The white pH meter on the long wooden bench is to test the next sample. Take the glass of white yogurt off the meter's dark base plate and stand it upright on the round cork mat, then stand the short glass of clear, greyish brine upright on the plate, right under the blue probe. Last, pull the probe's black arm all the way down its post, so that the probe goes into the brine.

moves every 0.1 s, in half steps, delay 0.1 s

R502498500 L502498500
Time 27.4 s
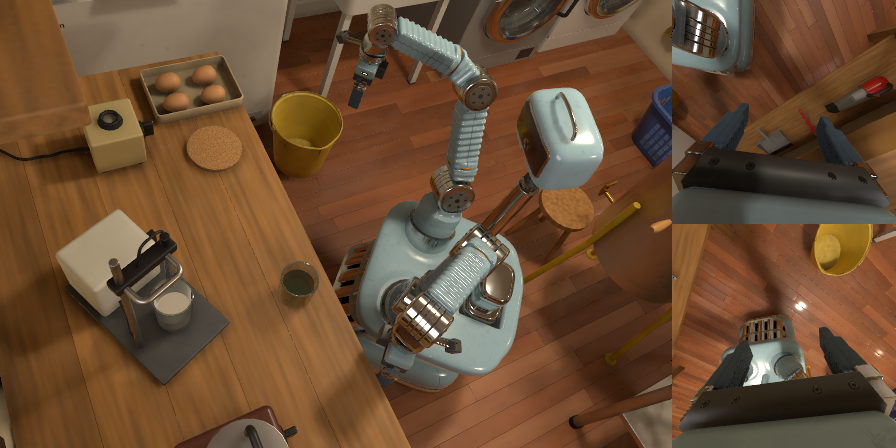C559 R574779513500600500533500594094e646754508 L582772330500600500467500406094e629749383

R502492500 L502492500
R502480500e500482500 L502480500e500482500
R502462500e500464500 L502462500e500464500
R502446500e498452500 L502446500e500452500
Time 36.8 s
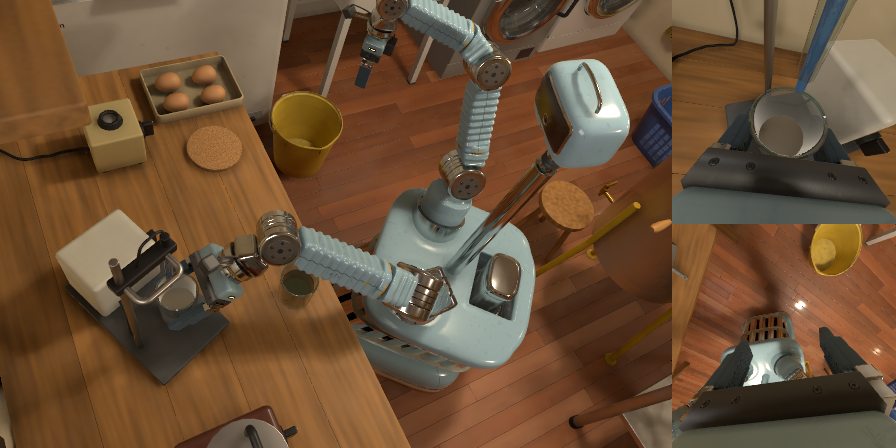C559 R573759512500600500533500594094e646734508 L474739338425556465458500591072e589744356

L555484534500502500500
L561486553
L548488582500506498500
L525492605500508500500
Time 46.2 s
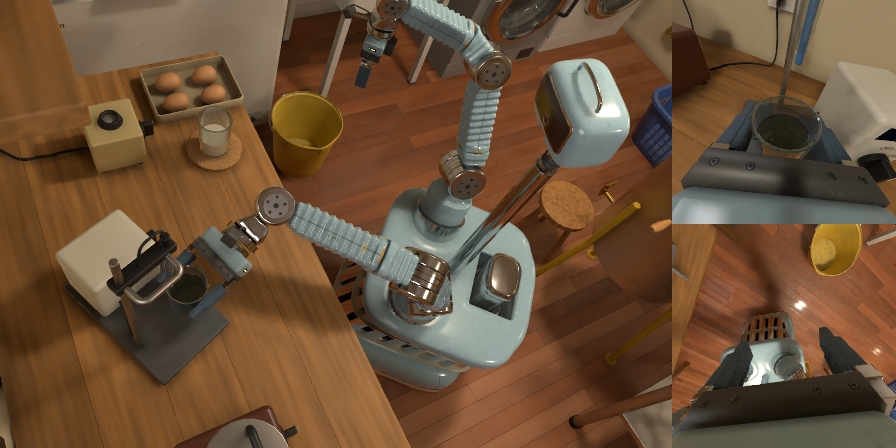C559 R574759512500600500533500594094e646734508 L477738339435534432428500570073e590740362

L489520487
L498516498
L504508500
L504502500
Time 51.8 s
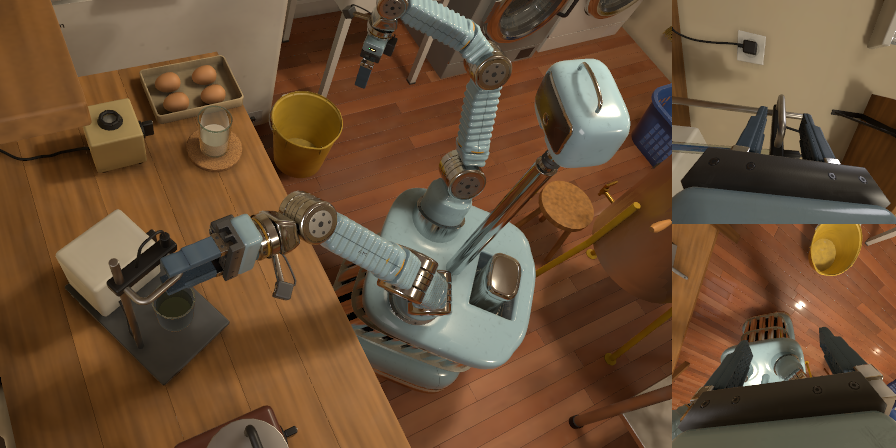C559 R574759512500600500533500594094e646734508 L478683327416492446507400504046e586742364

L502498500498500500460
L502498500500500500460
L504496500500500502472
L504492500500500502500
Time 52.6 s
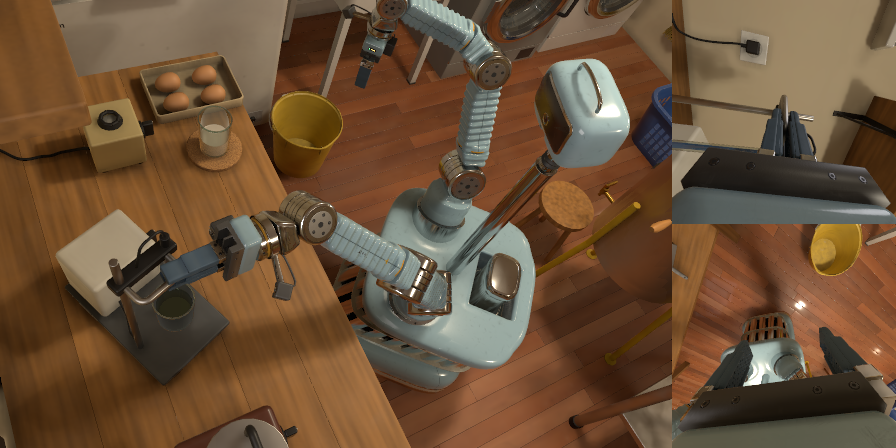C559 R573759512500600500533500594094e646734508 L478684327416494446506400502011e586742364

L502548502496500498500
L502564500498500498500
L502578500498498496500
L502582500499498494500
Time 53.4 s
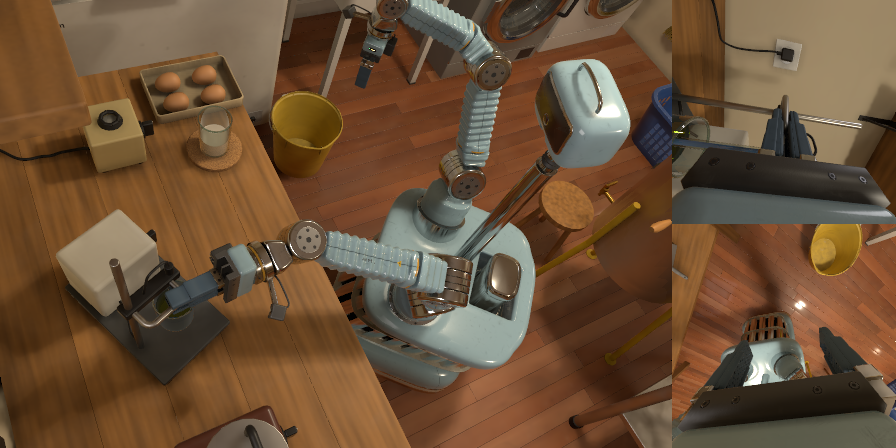C559 R574759512500600500533500594094e646734508 L478710327416499446501400500010e603736359

L500536500
L500526500
hold
L500504500
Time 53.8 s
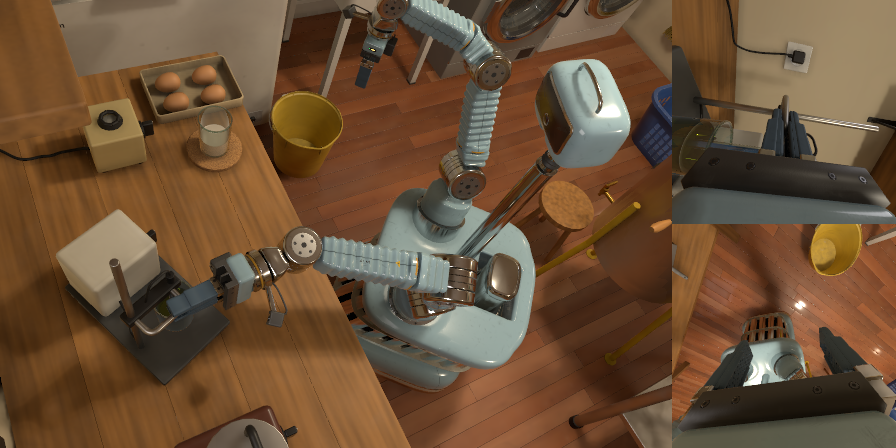C559 R574759512500600500533500594094e646734508 L478717327416499446501400500010e606736359

hold
hold
L500502500500498498530
hold
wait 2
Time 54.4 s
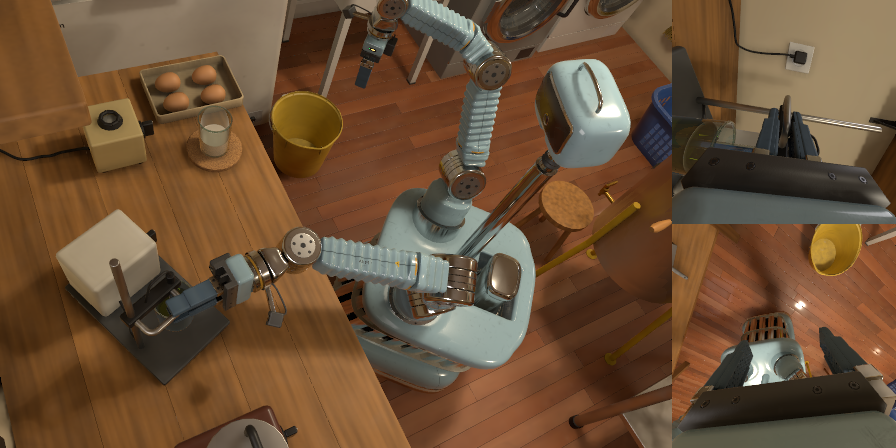C559 R574759513500600500533500594094e646734508 L478718327416500446500400500025e605736359

hold
hold
L506494503
L517492510
L534490522
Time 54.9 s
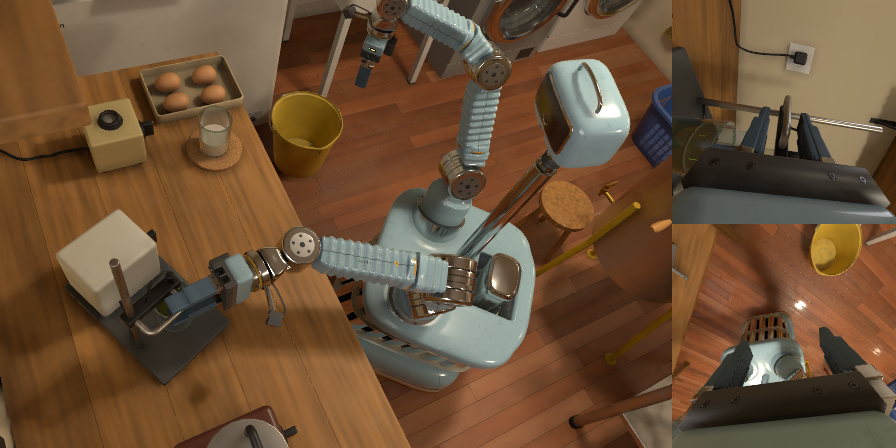C559 R574759512500600500533500594094e646734508 L478718327416500445500400500040e605736359

L556484536
L573476548
L583466553
L579464549
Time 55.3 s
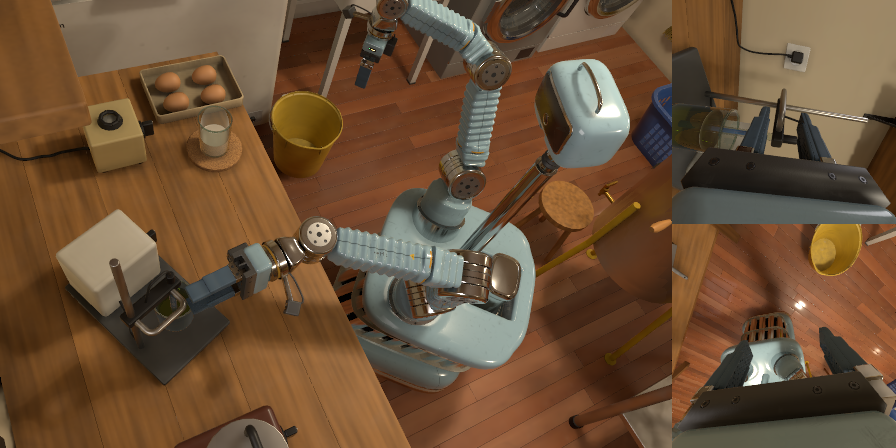C559 R574759512500600500533500594094e646734508 L487716333416500445500400500040e614733362

L562468539
L543476527
L523486515
hold
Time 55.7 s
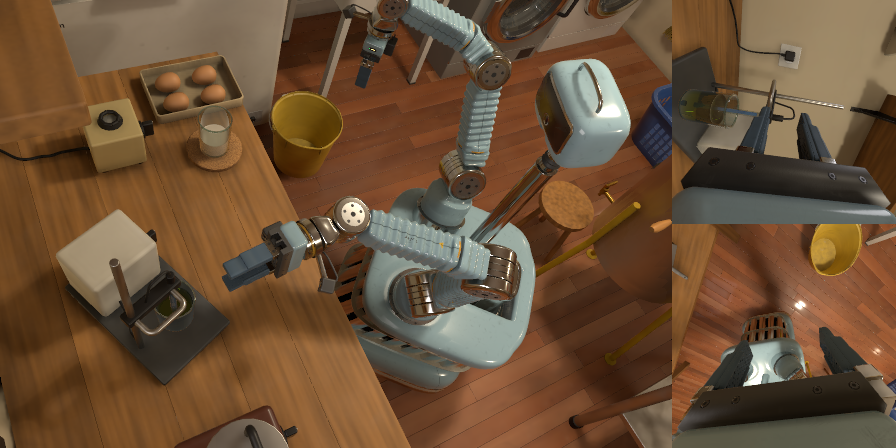C559 R574759513500600500533500594094e646734508 L499710341416500445500400500040e625732364

hold
hold
hold
hold
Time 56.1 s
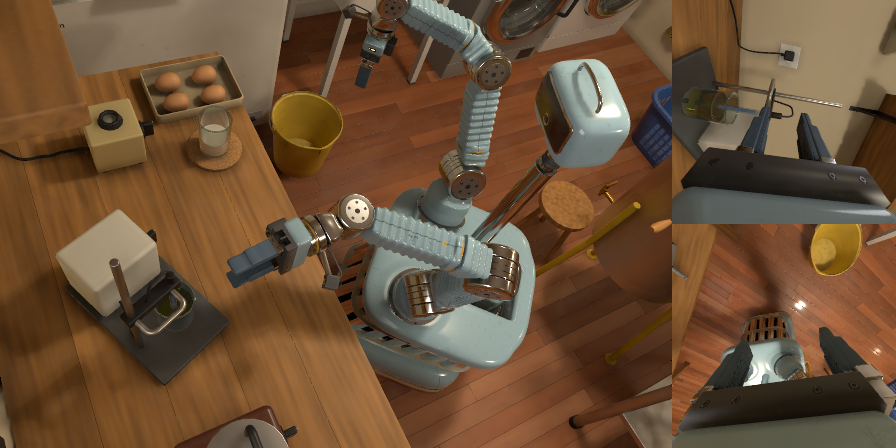C559 R574759513500600500533500594094e646734508 L500710342416500445500400500040e625732364

hold
hold
hold
hold
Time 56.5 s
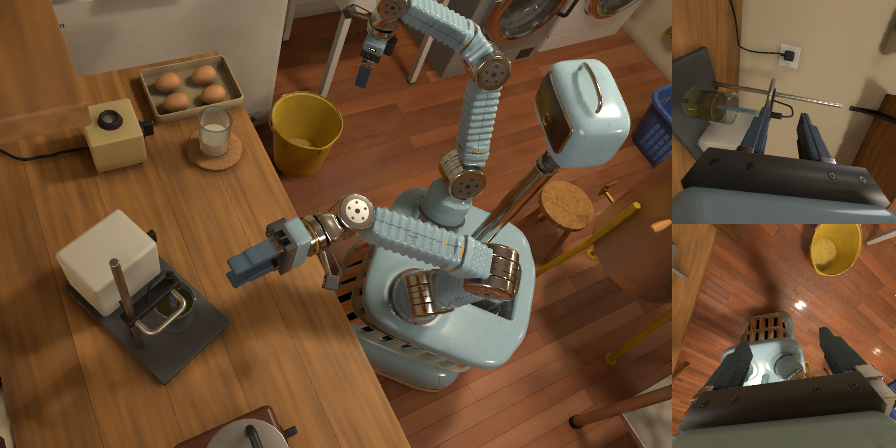C559 R574759513500600500533500594094e646734508 L500710342416500445500400500040e625732364

hold
hold
hold
hold
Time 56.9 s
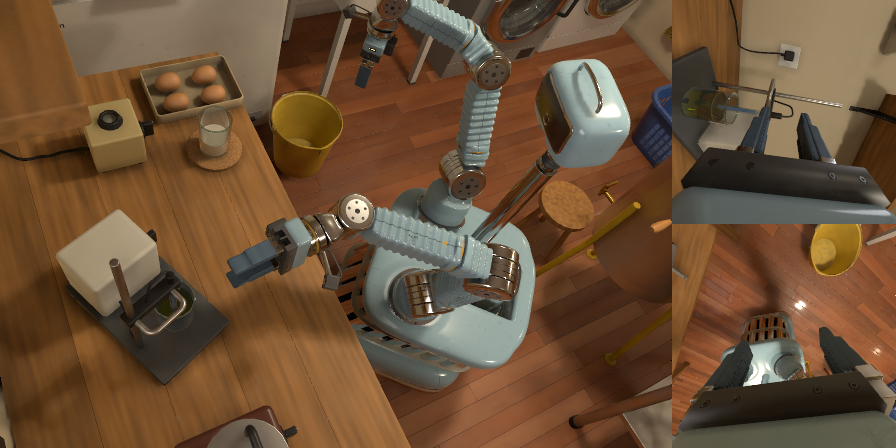C559 R574759513500600500533500594094e646734508 L500710342416500445500400500040e625732364

done
